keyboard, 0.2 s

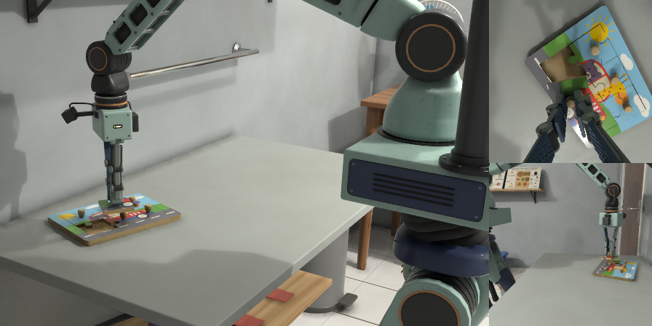R -256 470 1291, 1 100 1, -42 -1 91, 14. Base. Camera 1303, 1 30 96, 100 -3 0

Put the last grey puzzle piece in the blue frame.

> a25 f11 s12 q14 x6
